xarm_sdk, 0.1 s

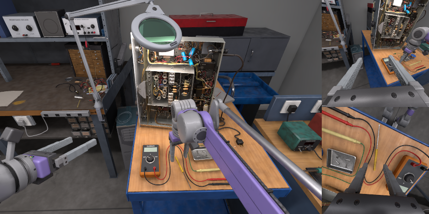R 477 -87 972, 0 0 -100, -30 95 0, 47. L 379 222 1176, 85 -37 -37, -31 -93 21, 80. Camera 48 -2 1533, 81 -2 -58, -3 -100 0
right.set_servo_cartesian([477.4, -86.9, 972.3, -180.0, 0.1, -162.7])
right.set_gripper_position(499)
left.set_servo_cartesian([379.4, 221.8, 1175.6, 149.8, -64.7, 9.3])
left.set_gripper_position(850)

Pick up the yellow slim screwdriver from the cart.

right.set_servo_cartesian([479.4, -86.5, 966.3, -180.0, 0.1, -162.8])
right.set_gripper_position(149)
